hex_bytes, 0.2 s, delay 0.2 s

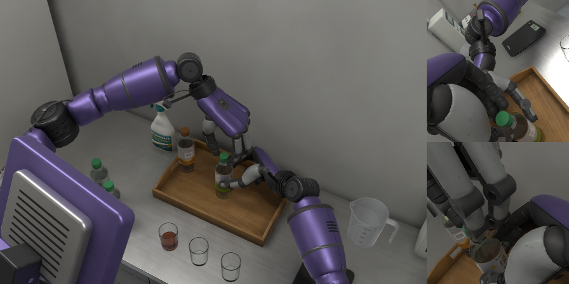R 41 1369 1166, -81 57 13, 16 0 99, 54, tips 26 42 218, 41 121 219, 11 122 219, -17 75 98, -39 73 89. L 32 1259 1169, -2 100 1, -87 -2 50, 38, tips 27 -50 218, 41 -114 220, 11 -114 219, -17 -71 112, -37 -68 102. Camera 1491, 0 72 70, 100 0 0

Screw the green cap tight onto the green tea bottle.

800800800800800800C4A8008008008008008008008008008008008008008008008058067F88007FC512C52800800800800800800800800800800800800800800800
